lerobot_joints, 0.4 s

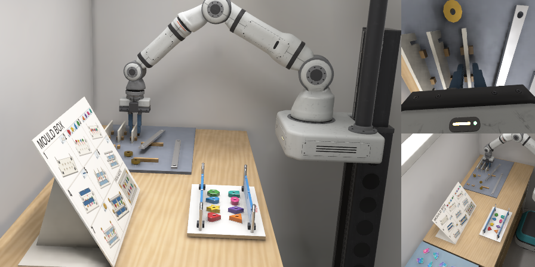R joints 9 55 79 0 46 -99, 694 -99 41, 0 0 -100, -100 0 0, 18. Torso joints 586. Base. Camera 431 1720 537, 1 -96 -27, -100 -2 4
{"j1.pos": 8.8, "j2.pos": 55.0, "j3.pos": 79.2, "j4.pos": -0.2, "j5.pos": 45.8, "j6.pos": -98.9, "grip.pos": 16, "t1.pos": 586.1, "forward.pos": 0.0, "left.pos": 0.0, "turn_left.pos": 0.0}

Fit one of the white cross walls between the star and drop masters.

{"j1.pos": 8.8, "j2.pos": 55.0, "j3.pos": 79.1, "j4.pos": -0.2, "j5.pos": 45.8, "j6.pos": -98.8, "grip.pos": 0, "t1.pos": 586.1, "forward.pos": 0.2, "left.pos": 0.0, "turn_left.pos": 0.0}
